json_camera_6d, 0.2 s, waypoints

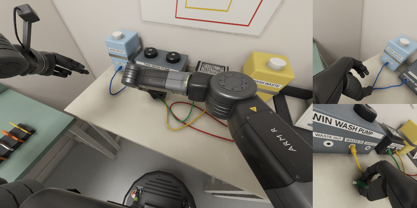R 3 -42 614, 0 54 84, 91 -35 22, 12, tips 15 33 125, 24 60 126, 7 61 125, -10 40 66, -21 39 60. L -282 -131 441, 52 13 84, 73 45 -52, 29, tips 15 -25 125, 24 -69 126, 6 -69 125, -10 -40 66, -22 -39 59. Base. Head 12 46. Camera 482, -2 -60 -80
{"right": {"position": [0.003, -0.042, 0.614], "rotation": [-0.414, -0.767, 0.490, 0.910, -0.349, 0.224], "gripper": 0.012, "thumb": [0.015, 0.033, 0.125], "index": [0.024, 0.060, 0.126], "middle": [0.007, 0.061, 0.125], "ring": [-0.010, 0.040, 0.066], "little": [-0.021, 0.039, 0.060]}, "left": {"position": [-0.282, -0.131, 0.441], "rotation": [0.448, -0.883, -0.139, 0.727, 0.451, -0.518], "gripper": 0.029, "thumb": [0.015, -0.025, 0.125], "index": [0.024, -0.069, 0.126], "middle": [0.006, -0.069, 0.125], "ring": [-0.010, -0.040, 0.066], "little": [-0.022, -0.039, 0.059]}, "base": [0.000, 0.000, 0.000], "head": [0.201, 0.800]}

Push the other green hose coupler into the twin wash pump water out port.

{"right": {"position": [0.002, -0.039, 0.616], "rotation": [-0.414, -0.766, 0.491, 0.910, -0.345, 0.228], "gripper": 0.000, "thumb": [0.015, 0.036, 0.125], "index": [0.024, 0.057, 0.126], "middle": [0.006, 0.060, 0.125], "ring": [-0.010, 0.041, 0.066], "little": [-0.021, 0.039, 0.059]}, "left": {"position": [-0.282, -0.131, 0.441], "rotation": [0.448, -0.883, -0.140, 0.727, 0.450, -0.519], "gripper": 0.029, "thumb": [0.015, -0.025, 0.125], "index": [0.024, -0.069, 0.126], "middle": [0.006, -0.069, 0.125], "ring": [-0.010, -0.040, 0.066], "little": [-0.021, -0.039, 0.060]}, "base": [0.000, 0.000, 0.000], "head": [0.201, 0.800]}
